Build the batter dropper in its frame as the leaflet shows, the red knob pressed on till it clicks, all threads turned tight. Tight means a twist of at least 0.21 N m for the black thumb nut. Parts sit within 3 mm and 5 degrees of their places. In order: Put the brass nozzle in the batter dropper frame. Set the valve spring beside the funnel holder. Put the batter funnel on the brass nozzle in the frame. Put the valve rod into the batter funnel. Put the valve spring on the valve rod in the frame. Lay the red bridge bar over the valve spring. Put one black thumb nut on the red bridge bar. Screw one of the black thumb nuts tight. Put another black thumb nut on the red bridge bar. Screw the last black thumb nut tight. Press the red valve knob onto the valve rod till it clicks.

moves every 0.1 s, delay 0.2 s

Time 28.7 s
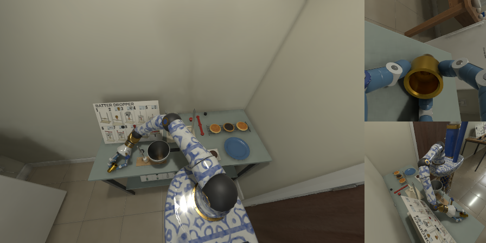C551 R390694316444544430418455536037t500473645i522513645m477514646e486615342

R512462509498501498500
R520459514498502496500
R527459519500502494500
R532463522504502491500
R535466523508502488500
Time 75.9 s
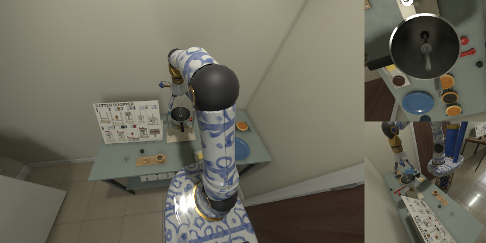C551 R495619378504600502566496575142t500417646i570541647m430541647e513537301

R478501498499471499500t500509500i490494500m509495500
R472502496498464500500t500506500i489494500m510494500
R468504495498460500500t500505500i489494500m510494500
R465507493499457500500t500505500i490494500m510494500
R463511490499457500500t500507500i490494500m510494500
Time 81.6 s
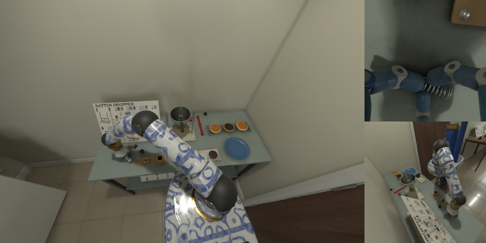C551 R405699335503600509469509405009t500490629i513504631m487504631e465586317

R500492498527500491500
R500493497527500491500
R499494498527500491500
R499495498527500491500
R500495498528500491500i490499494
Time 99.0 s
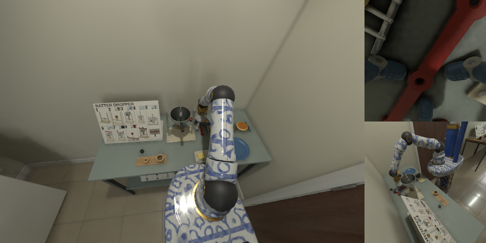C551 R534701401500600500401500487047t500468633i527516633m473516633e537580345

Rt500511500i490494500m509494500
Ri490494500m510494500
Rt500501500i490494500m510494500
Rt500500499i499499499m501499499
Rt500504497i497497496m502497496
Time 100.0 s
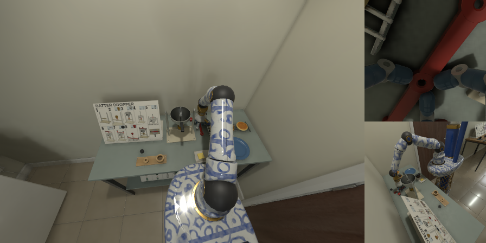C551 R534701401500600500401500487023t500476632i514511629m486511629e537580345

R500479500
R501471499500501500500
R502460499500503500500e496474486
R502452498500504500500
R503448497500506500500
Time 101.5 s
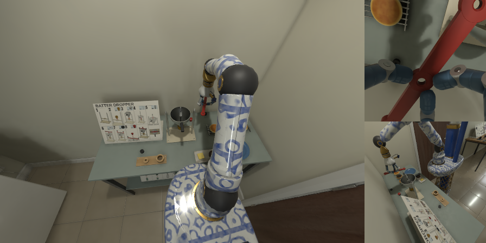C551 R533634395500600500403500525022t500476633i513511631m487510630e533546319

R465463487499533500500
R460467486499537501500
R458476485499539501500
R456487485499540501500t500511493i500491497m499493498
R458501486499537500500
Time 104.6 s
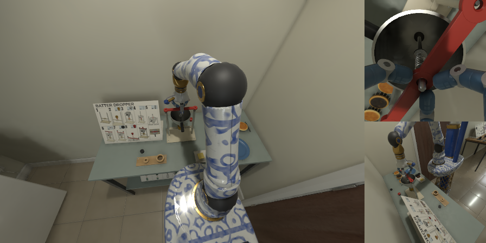C551 R496631380500600508486492599022t500476632i513511631m487510631e518538303

R501507499
R501508500
R501508500
hold
hold
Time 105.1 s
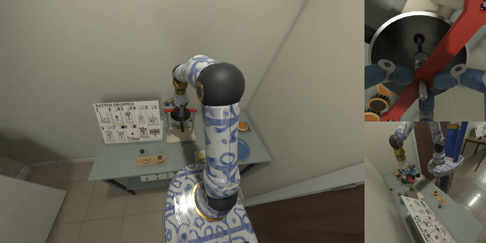C551 R496635380500600508486492599023t500477631i514511631m486510631e517538305

Rt500505498i499496499m501497499
Rt500499500i500499500m500500499
Ri501500500m499500500
Rt500498500i502501500m498501500
Rt500498500i503501500m497501500
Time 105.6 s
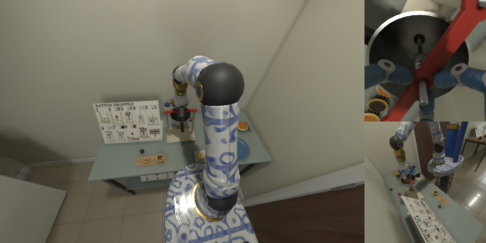C551 R496635380500600508486492599024t500476631i515511631m486510631e517538305

Rt500498499i504501500m497501500
R500500500t500492502i510505501m490505501
Ri510504501m490505501
Rt500496501
Rm496501501
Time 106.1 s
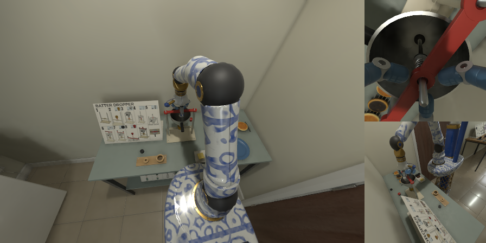C551 R497635380500600508486492599038t500470632i522514632m479514632e517538305

R500495500
R500487500i501500500
R500477500m499500500
R500467500
R500467500
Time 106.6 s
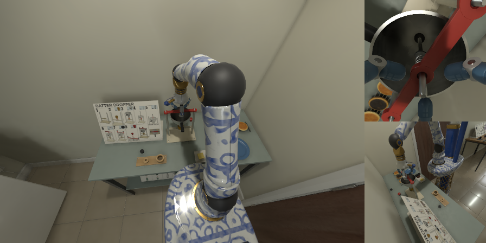C551 R497632380500600508486492599047t500468632i527516632m473516633e517538304

R500474500
R500485500
R500494500
hold
hold
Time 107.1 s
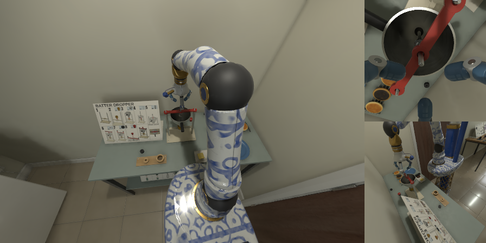C551 R496619380500600508487492599048t500468632i527516632m472516633e519536300

Rt500500501i501500501
Rt500495506i505503506m495503506
Rt500481513i519511514m481511514
Rt500464514i528517514m471517514
Rt500463508i532519508m468519508
Rt500472501i524514501m476514501
Rt500485498i514508498m486508498
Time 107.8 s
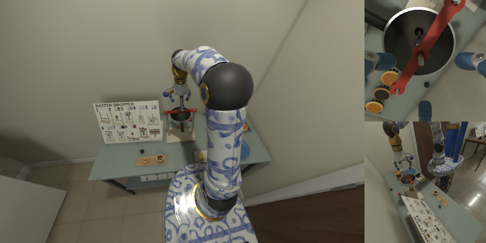C551 R496619380500600508487492599089t500447646i546526646m454526646e519536300

hold
hold
R496492499500498500500t500505500i498499500m502499500
R491485496500495499500t500513500i493496500m507496500
R479481491501489499500t500513500i490494500m510494500
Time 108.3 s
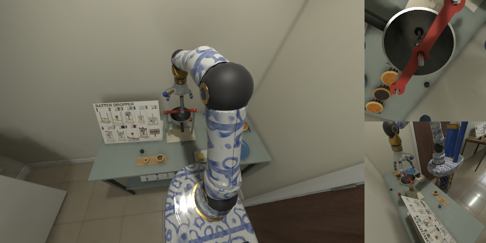C551 R496619380500600508487492599142t500418647i570541647m430541647e519536300

R468481487500483499500t500509500i491494500m509495500
R460492483499479498500t500505500i491495500m509495500
R455506481499477498500t500504500i491495500m509495500
R456520480499478499500t500504500i491495500m509495500
R460529480499480499500t500506500i491495500m509495500
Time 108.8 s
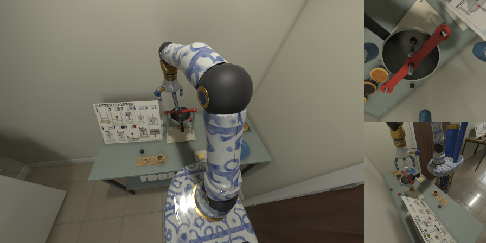C551 R483611375501600508463493593117t500434647i558533647m442533647e516535297

R463535482499483499500t500507500i491495500m509494500
R466537483499484500500t500508500i490494500m509494500
R467539483499485500500t500508500i490494500m510494500
R469539483498486500500t500508500i490494500m510494500
R469541483498487500500t500508500i490494500m511494500
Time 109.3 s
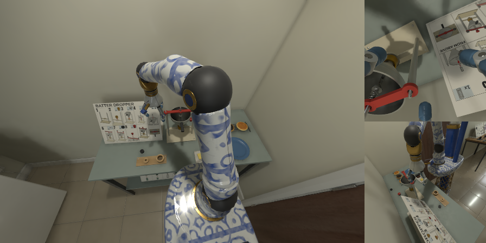C551 R462627365501600506432496573089t500444647i544525647m456525647e509538301

R471541483498488500500t500508500i489494500m511494500
R472542483498489501500t500511499i495497499m505497499
R473542483498490501500t500512499i495497499m505498499
R475544483498491501500t500509500i499499500m501500500
R477545482499492501500t500502500i493496499m507496499
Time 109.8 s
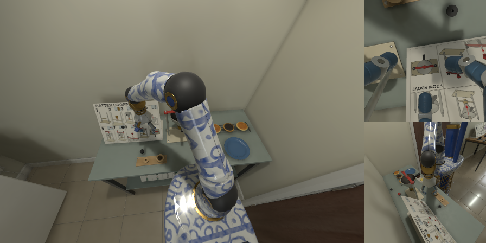C551 R446649356501600502417499555057t500457647i529517647m471517647e498546309

R478546483500493501500t500501500i499500500m501499500
R480546485500493500500t500502500i499499500m501499500
R483544488500494500500t500508498i494496498m506497498
R487541491500496501500t500502500i501501500m499501500
R492531494500498501500t500501501
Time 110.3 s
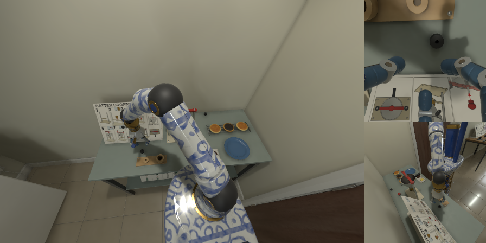C551 R433674347501600500409501542046t500466647i525515646m474515646e485558315

R497521498t500499501
R499510500m498501501
hold
hold
hold
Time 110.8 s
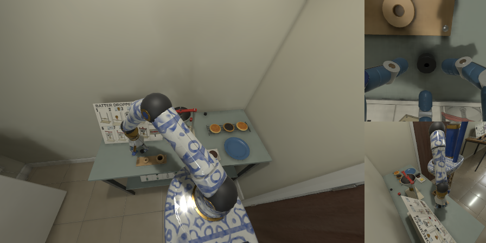C551 R429689344500600500408501538045t500469647i526515646m474515646e478567318

R500504499
R500509498500499500500
R500513499
R500514500
R500513500
R500510500
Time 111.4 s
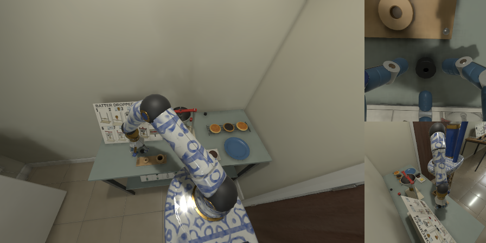C551 R429692343500600500407500537046t500469647i526515646m473516647e477569318

R500506500
hold
hold
hold
Rt500506500i496497501m505497500
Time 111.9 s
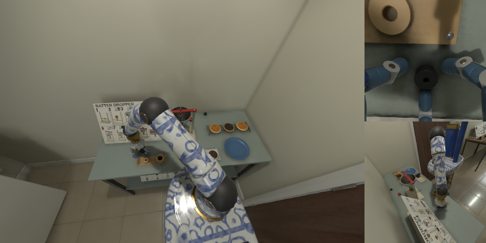C551 R429697343500600500407500537046t500469647i526515646m473516647e475572319

Rt500511500i491495501m510494500
Rt500512500i490494500m511494500
Rt500505498i494496497m506496497
Rt500515493i480488489m519489489
Rt500525486i469482478m530482478
Rt500531480i463479470m536479470
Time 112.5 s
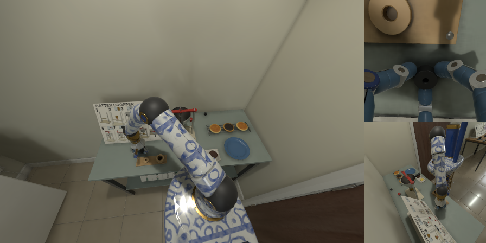C551 R429697343500600500407500537024t500480646i518510646m483510646e475572319

Rt500531480i464479470m536480470
R500495500m537480470
R500487500
R502475501500497500500
R506464504500491500500
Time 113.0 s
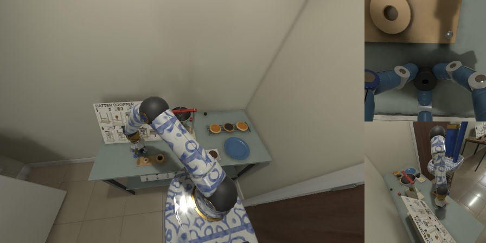C551 R429695343500600500407500537020t500482645i515510645m484509645e475572319

R511455507500485500500
R514451510500479500500
R517450512500474500500
R519451514500471500500
R520451514500469500500
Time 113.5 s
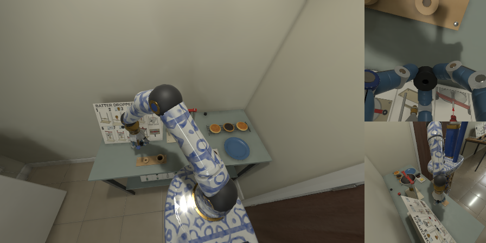C551 R434673347500600500401500512020t500482645i516509645m484509645e486559317

R520451515500469499500
R521452515500468499500
R521452515500468500500
R521452516500467500500
R522452517500465500500
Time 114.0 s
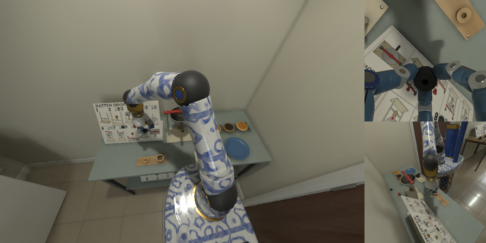C551 R444648354500600501410500456020t500482645i516509645m484509645e503548315

R523454517500464499500
R525454518500462499500
R527458519500460500500
R528464520500457500500
R527475520500458500500
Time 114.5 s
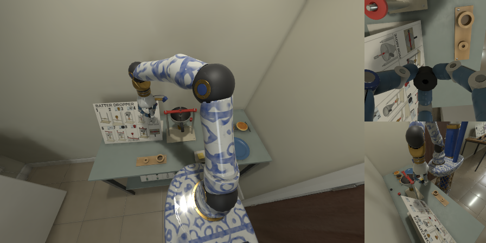C551 R457622363500600501456500410020t500482645i515509645m484509645e516542311

R525487519500462500500
R523499517500466500500i465478470
R522510516501467499500
R518516513501473500500
R512517509500482500500
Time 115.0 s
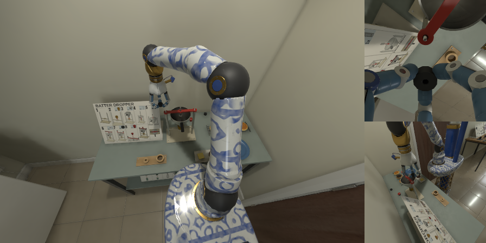C551 R470614373500600500526500403020t500482645i516509645m484509645e524542314

R506512504500491500500
R502506501
R500501500
hold
hold
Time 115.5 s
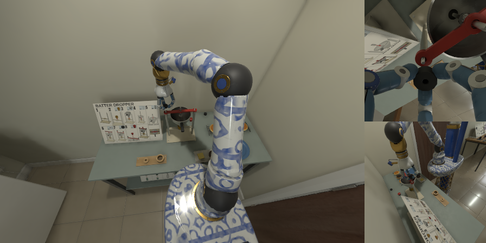C551 R475621376500600499548500412020t500482645i516509645m485509645e528545317

R499502501502500500500
R499505502
R499509501502500500500
R500511501
R500510500
R500509500
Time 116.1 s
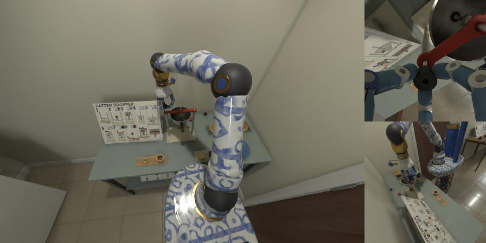C551 R474623377500600502548502412020t500482645i516509645m485509645e528545317

R499506499
R499505498
R500505499
R501505500
R500504501
